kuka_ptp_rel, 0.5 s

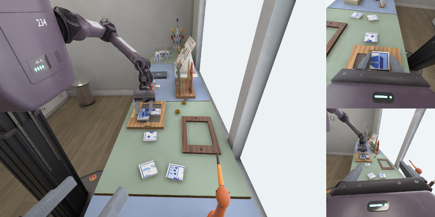R joints 20 106 -73 112 40 63 -120, 364 -301 249, 33 94 -7, 91 -29 29, 110. L joints 38 80 -76 108 -35 33 -156, 345 202 51, 0 -82 -57, -100 1 0, 56. Torso joints 707. Base. Camera 494 -423 482, -6 84 -54, 100 5 -4

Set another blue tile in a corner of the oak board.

L: PTP_REL {A1 -0.70, A2 -0.43, A3 -0.42, A4 -0.42, A5 0.68, A6 -0.28, A7 -0.56}
L: GRIP(46.8)
